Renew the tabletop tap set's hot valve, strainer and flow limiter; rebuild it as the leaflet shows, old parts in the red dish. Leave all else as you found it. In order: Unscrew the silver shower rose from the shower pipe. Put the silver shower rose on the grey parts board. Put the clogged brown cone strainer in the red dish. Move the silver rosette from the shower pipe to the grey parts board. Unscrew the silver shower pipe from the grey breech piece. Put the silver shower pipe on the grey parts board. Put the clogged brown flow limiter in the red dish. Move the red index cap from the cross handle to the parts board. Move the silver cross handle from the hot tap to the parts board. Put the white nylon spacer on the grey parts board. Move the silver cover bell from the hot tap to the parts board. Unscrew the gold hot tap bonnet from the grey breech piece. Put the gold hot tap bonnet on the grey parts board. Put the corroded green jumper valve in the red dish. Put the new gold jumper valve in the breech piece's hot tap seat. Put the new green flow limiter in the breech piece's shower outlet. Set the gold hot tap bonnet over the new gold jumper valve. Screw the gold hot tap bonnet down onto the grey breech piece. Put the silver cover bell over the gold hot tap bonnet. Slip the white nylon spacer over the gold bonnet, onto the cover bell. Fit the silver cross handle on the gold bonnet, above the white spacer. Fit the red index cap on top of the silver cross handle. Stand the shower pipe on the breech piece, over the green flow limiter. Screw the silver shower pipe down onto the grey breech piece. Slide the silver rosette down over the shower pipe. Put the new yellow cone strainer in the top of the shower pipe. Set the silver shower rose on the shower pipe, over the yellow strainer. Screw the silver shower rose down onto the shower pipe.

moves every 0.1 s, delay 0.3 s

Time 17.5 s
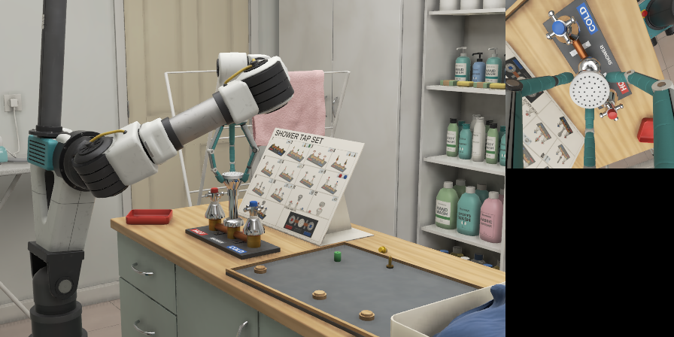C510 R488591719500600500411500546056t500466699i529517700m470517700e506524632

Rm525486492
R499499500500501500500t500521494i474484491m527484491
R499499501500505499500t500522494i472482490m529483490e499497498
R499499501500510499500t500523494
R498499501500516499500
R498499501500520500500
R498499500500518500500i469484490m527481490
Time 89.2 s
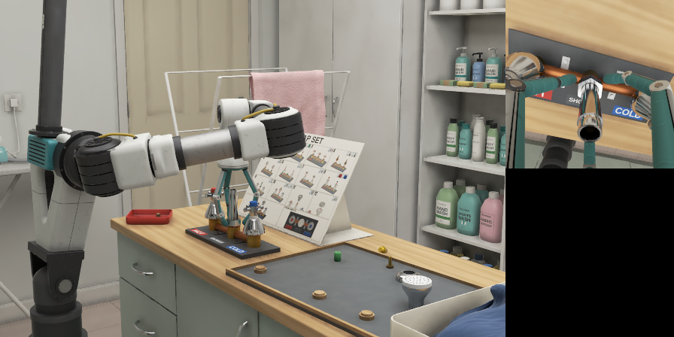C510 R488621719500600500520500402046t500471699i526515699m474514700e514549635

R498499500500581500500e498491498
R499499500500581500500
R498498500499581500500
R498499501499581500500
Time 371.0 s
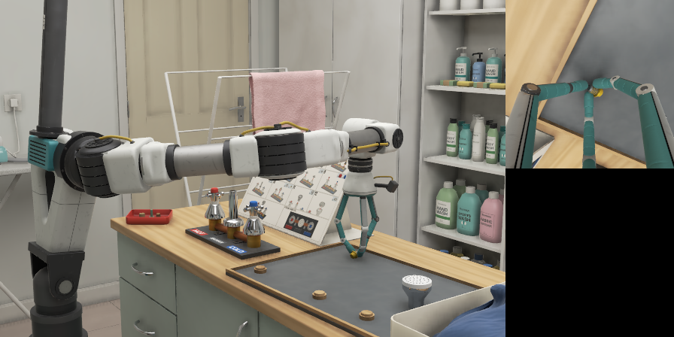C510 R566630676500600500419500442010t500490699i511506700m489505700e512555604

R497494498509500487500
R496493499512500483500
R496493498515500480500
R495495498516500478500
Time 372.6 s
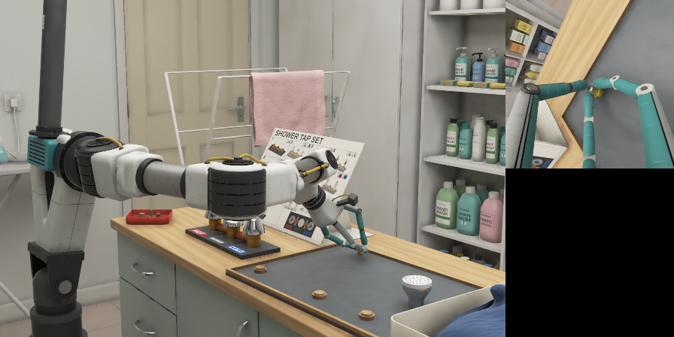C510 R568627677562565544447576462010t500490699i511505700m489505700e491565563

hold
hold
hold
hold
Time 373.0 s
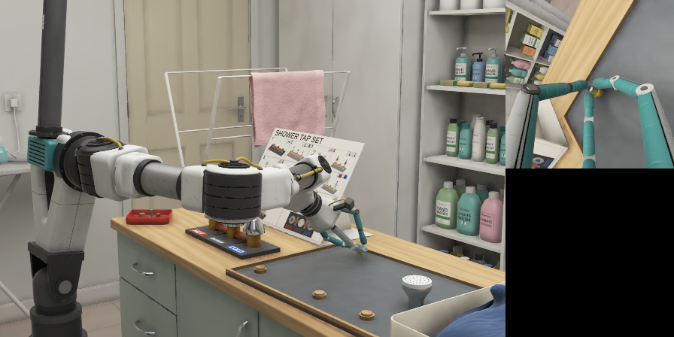C510 R568627678564561547451579465010t500490699i511505700m489505700e490566562

hold
R499499501
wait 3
R499500501
R499501501
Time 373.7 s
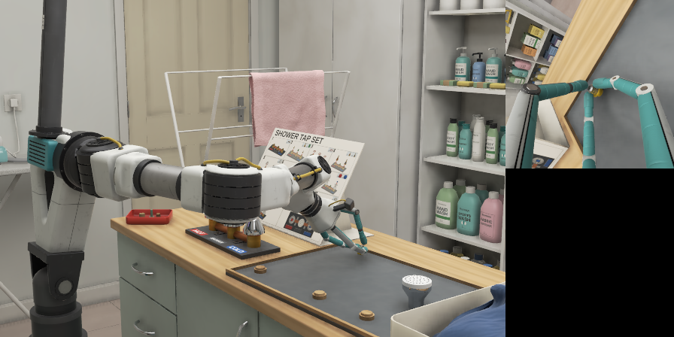C510 R568627677564560547451580465010t500490699i511505700m489505700e490566562

R498502501
R498502500
R497502499
R497502499
R497501499
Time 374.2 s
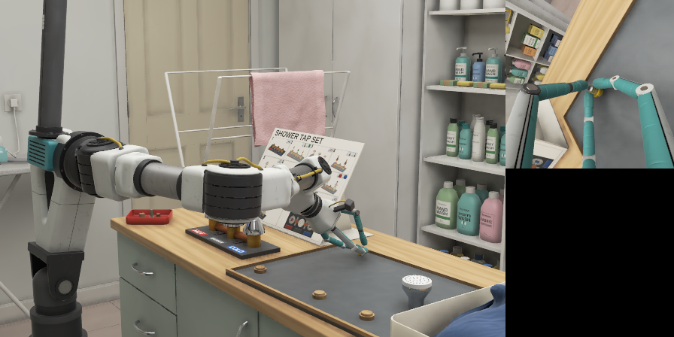C510 R568627678564560547451580465010t500490699i511505700m489505700e490566562

R497500499
hold
hold
R498499500
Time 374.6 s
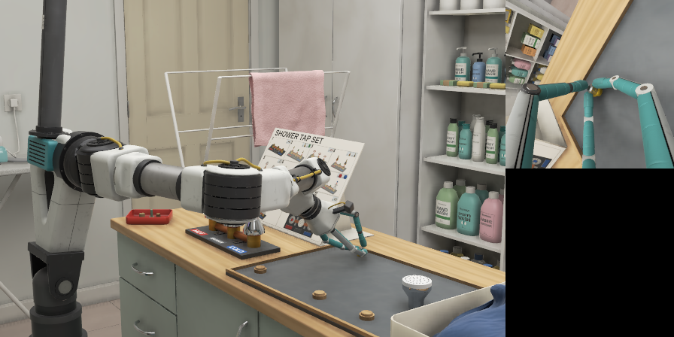C510 R568628677564560547451580465010t500490699i511505700m489504700e490566562

hold
hold
hold
hold
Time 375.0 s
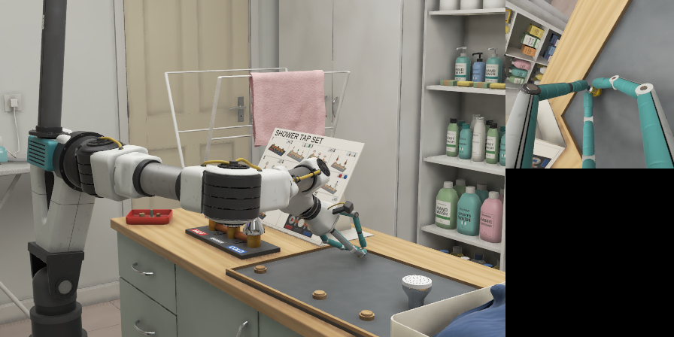C510 R567628677564560547451580465010t500490699i511505700m489504700e490566561

R499498501t500498500i498501499m502501499
R499497501t500494501i502503500m498504500
R500496501t500491501i506505500m494506500
R500496501t500492501i506505500m494505500
R500496502
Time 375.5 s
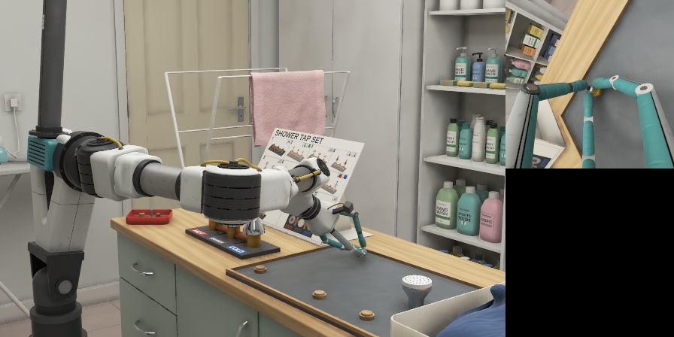C510 R567628677564560547451580465010t500490699i511505700m489504699e490566561

Ri502501500
hold
hold
R498498500
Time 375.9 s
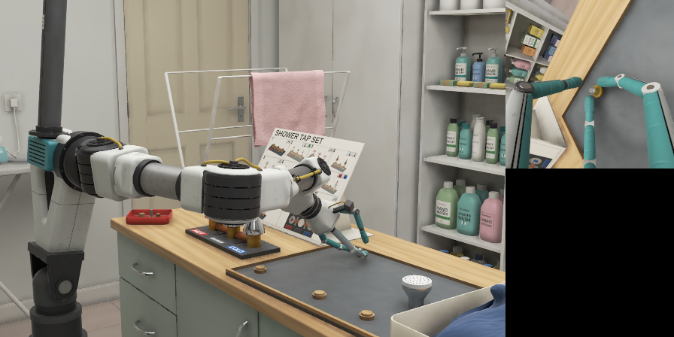C510 R568628677564561547451580465027t500480700i517510699m482510699e490566562

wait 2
R499498500498500502500
R500496501495500506500
R501495502491500511500e513491514
R501493503488500515500
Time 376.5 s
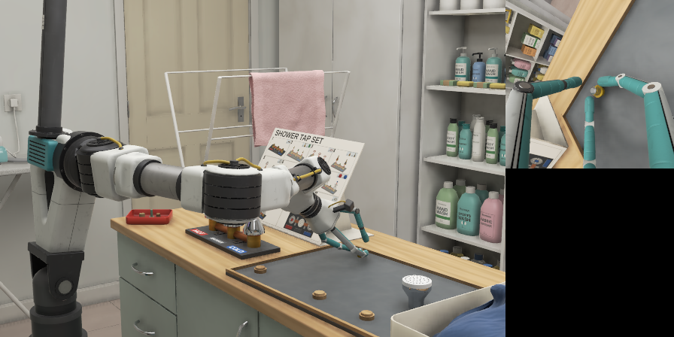C510 R568627677564561547451580465028t500480700i518510699m482510699e490566562

R502492504487500518500
R501492504486500519500
R501493504486500520500
R501493504486500520500
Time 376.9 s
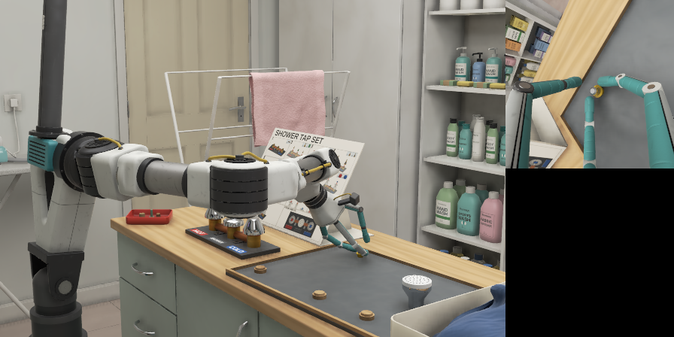C510 R568627677557571541442570458028t500480700i518510699m482510699e493564565

R502493504486500520500
R502493504485500519500
R502494504485499519500
R501495504485499519500
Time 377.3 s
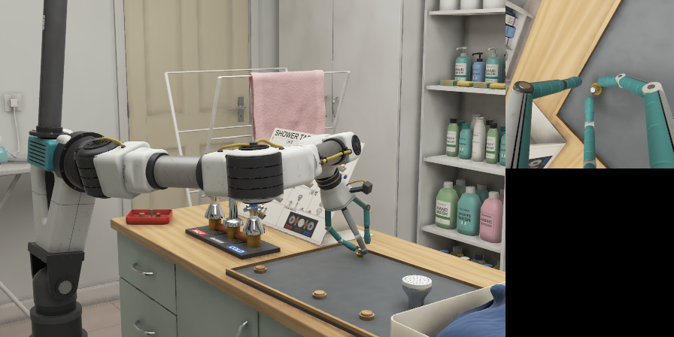C510 R568627677542585530430552450028t500480700i518510699m482510699e500560575

R502496503486500519500
R501496503486500519500e517489551
R501497503488500517500e514493547
R501496503490500513500
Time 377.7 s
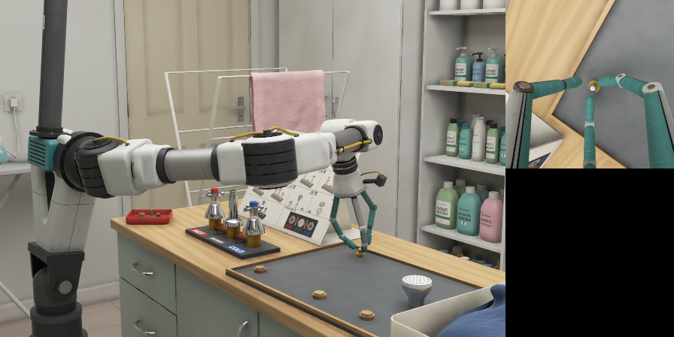C510 R568626678520597514422525443028t500480700i518510699m482510699e507556588

R500497502493500508500
hold
hold
hold
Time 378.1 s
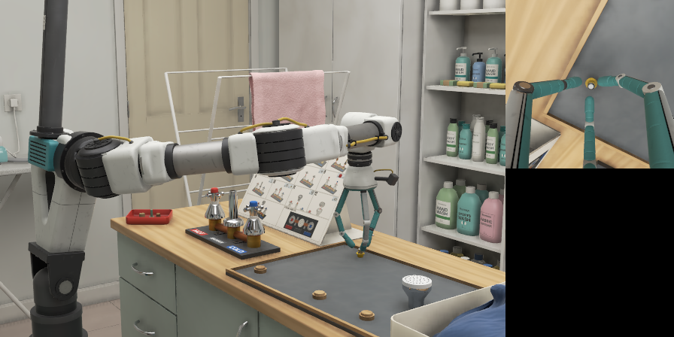C510 R567626678502600502419503441028t500480700i518510699m482510699e512553603

hold
R498502500
R498505499t500504500i498499500m502499500
R498507499t500506500i496498500m504498500
R498507499t500506500i496498500m504498500
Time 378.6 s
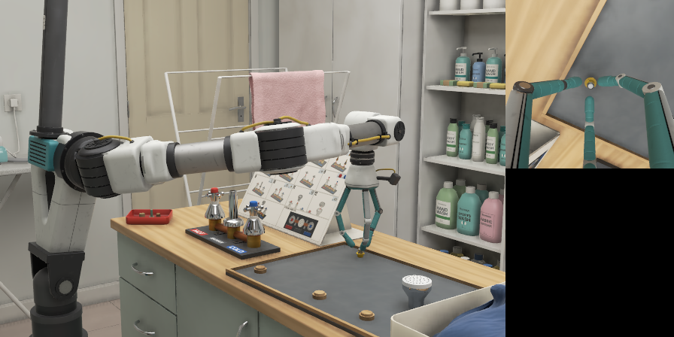C510 R567626678500600500419500441028t500480700i518510699m482510699e513553606

Rt500506500i496498500m504498500
Rt500506500i496497500m504498500
Rt500506500i496497500m504498500
Rt500506500i496497500m504498500
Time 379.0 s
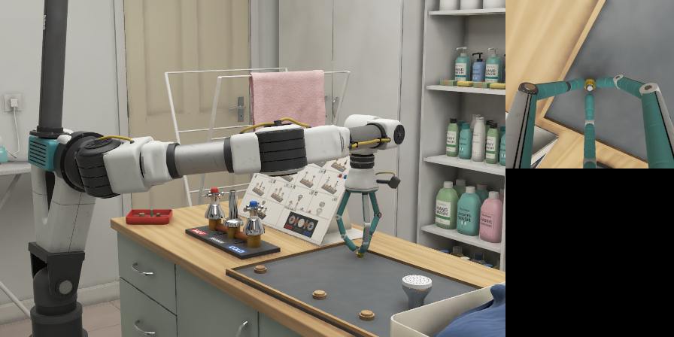C510 R567628677500600500419500441018t500486700i514508699m486508699e513554606

Rt500501500i499500500m501500500
Rt500505498i494497498m505497498
Rt500508496i489494495m511493495
Rt500510496i487492495m513492495
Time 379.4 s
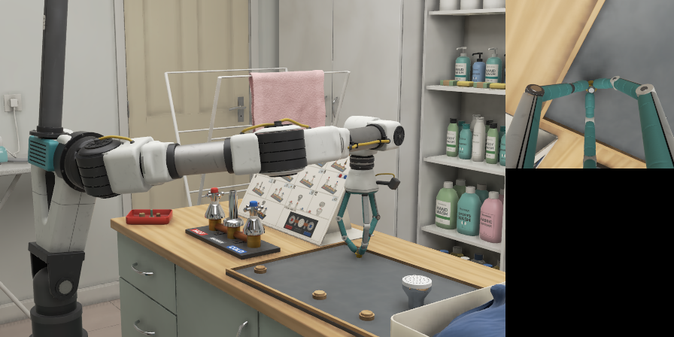C510 R567628677500600500419500441010t500492700i511506700m489507700e513554606

hold
R498495500i488493495
R498491500
R498483500m512493495
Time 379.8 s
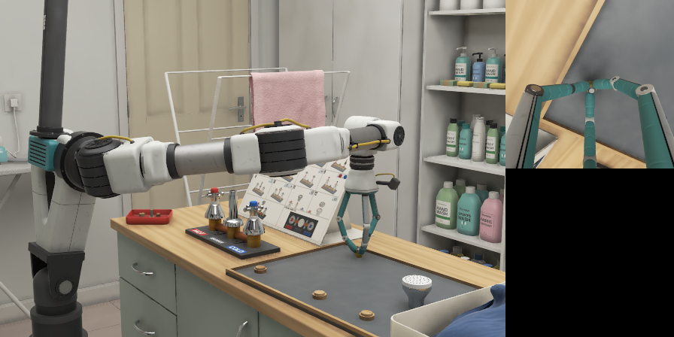C510 R567629677500600500419500441007t500493699i510506699m490506699e513554606

R498475501
R493469503500498500500
R486466507500495500500
R472465514500489500500
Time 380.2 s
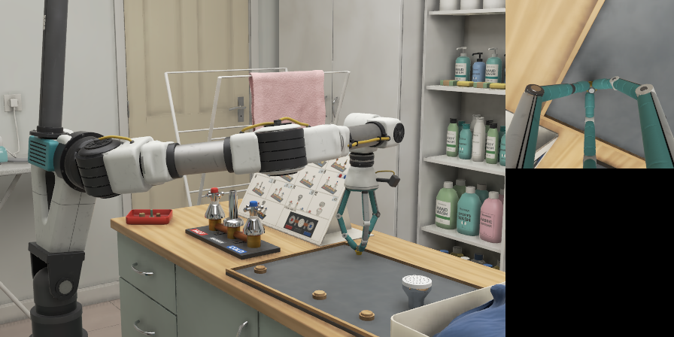C510 R567626677500600500419500441007t500493699i510506699m490506699e513553606

R458465522500484500500
R444464529500478500500
R434465534500474500500
R429465537499472501500e498481512
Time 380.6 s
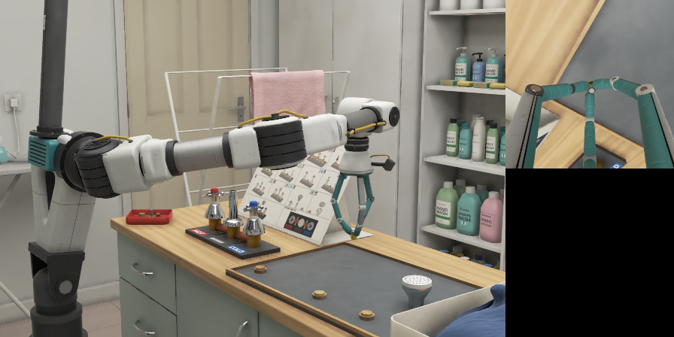C510 R563616680500600500423500436007t500493699i510505699m490506699e512550606

R426465538499471501500
R425464538499471501500
R425465538500471501500
R425468538500471501500
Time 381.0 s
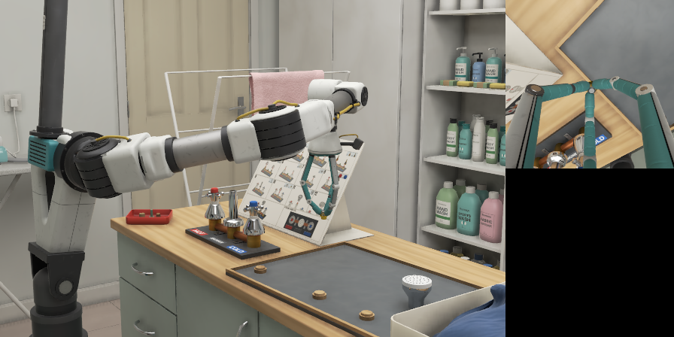C510 R543606690501600500443500418007t500493699i510505699m490506699e511545607

R425473538500470501500t500508497i487494495m513494495
R425481538500470501500e498484533
R426489537500471501500e498488537
R431495535500473501500e498491536
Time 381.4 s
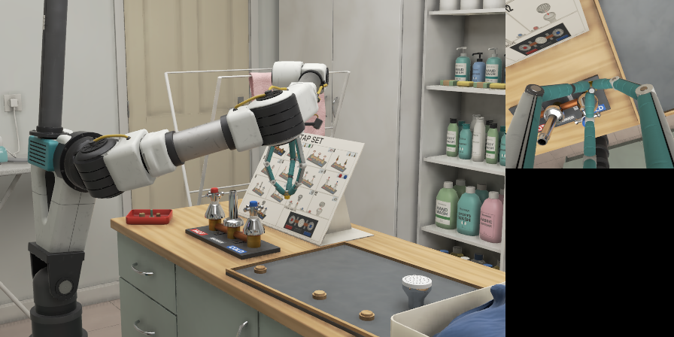C510 R523596701500600500468500405007t500493699i510505699m490506699e511539615

R438499531500476500500e498495535
R452499524500481500500e498497528
R465499517500487500500e498497519
R480499510501492501500
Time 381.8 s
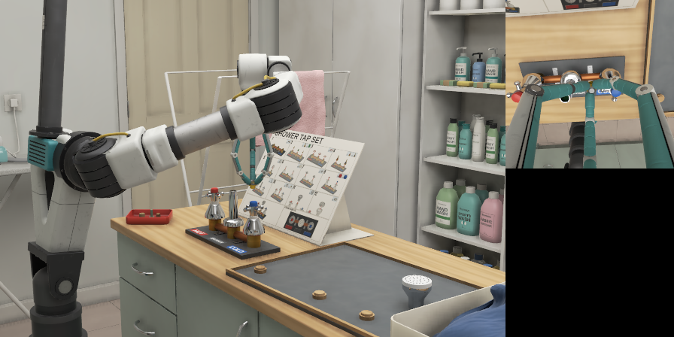C510 R501592713500600499499499400007t500493699i510506699m490506699e510534627

R490499505
hold
hold
R498499500
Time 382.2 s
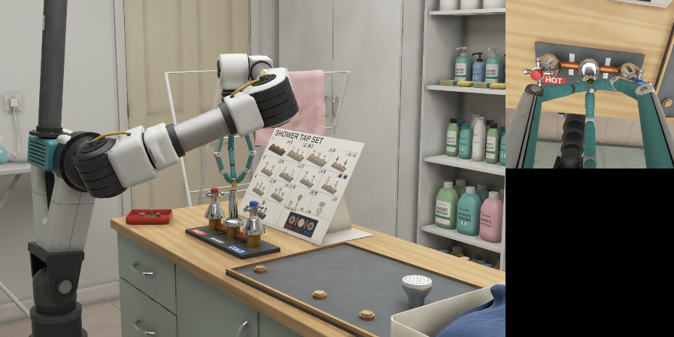C510 R488592720500600500517500401007t500493699i510506699m490506699e509532635

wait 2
R498503500
R498507500
R498510500
R498511500
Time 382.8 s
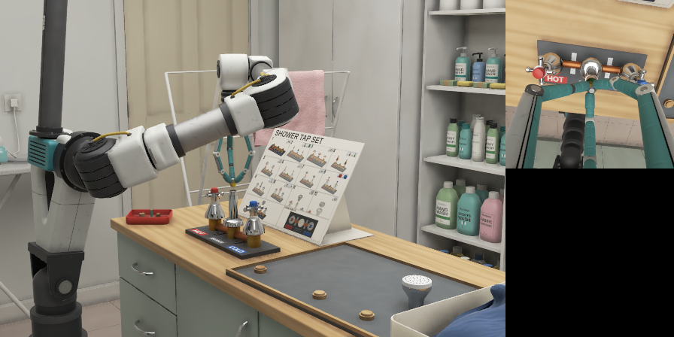C510 R488592720500600500518500402007t500493699i510506699m490506699e510532635

R498509500
R498507500
R498504500
hold
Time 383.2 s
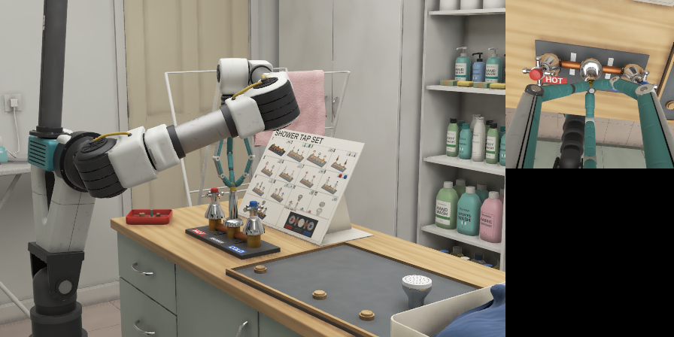C510 R487595720500600500518500402007t500493699i510506699m490506699e510534635

hold
hold
Rt500505498i490496496m510496496
Rt500502499i497499499m503498499
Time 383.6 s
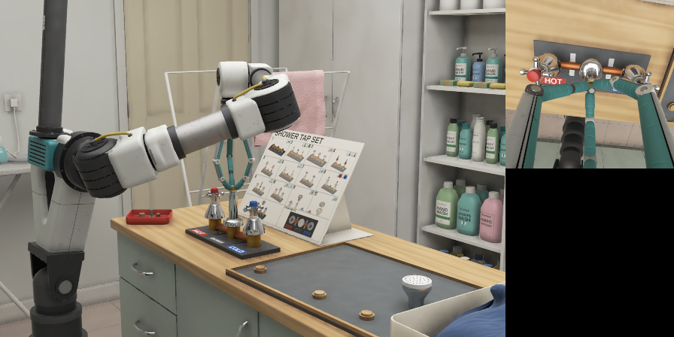C510 R487597720500600500518500402007t500493699i510506699m490506699e510534635

Rt500499500i501500500m499500500
Rt500499500i501500500m499501500
Rt500498500i501501500m498501500
Rt500498500i502501500m498501500
Rt500493500i505503500m495503500
Rt500491500i506503500m495503500
